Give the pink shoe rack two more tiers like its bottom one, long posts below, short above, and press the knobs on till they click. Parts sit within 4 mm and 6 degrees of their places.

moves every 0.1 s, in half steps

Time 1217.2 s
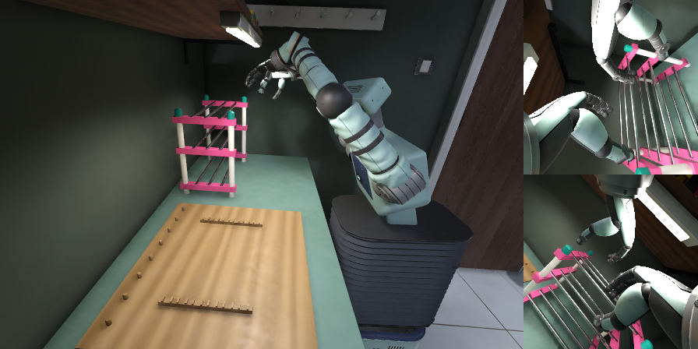C525 R509533509458590495410457489040t510511605i517565606m504562607e578537574 L495525489449584481558517420066t513500604i518422606m503422605e551524416

hold
hold
hold
hold
hold
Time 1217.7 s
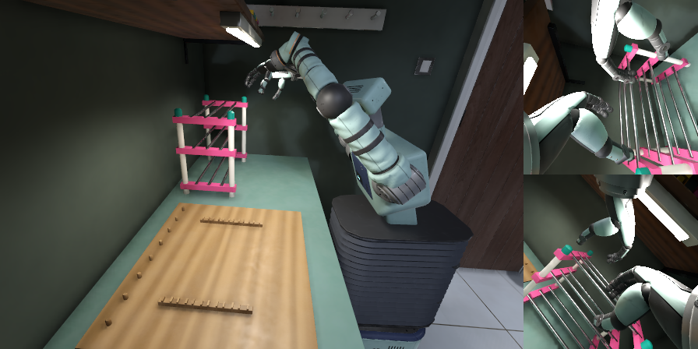C525 R509533510458590494410457489040t510511605i517565606m504562607e578537574 L495525489449584481558518420066t513500604i518422606m503422605e551524416

hold
hold
hold
hold
hold
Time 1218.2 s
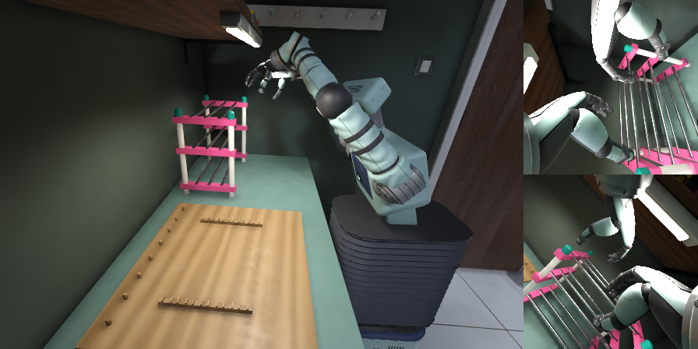C525 R509533510458590494410457489040t510511605i517565606m504562607e578537574 L495525489449584481558518420066t513500604i518422606m503422605e551524416

done
